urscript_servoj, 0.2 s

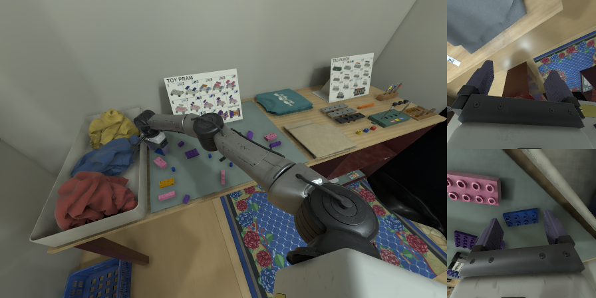R joints 84 34 -99 35 -83 79 -89, 688 -442 39, 0 0 -100, 100 -1 0, 76. L joints 2 114 10 116 117 -90 28, 366 446 307, 0 0 -100, 0 -100 0, 94. Torso joints 229. Head -69 47. Camera 189 -74 598, 25 -63 -73, -93 -36 0
servoj([1.4713, 0.5860, -1.7279, 0.6050, -1.4429, 1.3828, -1.5490]) # right
rq_move(49) # right
servoj([0.0365, 1.9924, 0.1791, 2.0282, 2.0425, -1.5680, 0.4875]) # left
rq_move(0) # left
set_torso([0.229])
set_head([-1.1979, 0.8212])

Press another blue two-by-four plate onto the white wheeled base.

servoj([1.4628, 0.5858, -1.7272, 0.6009, -1.4428, 1.3754, -1.5524]) # right
servoj([0.0374, 1.9920, 0.1785, 2.0285, 2.0424, -1.5687, 0.4875]) # left
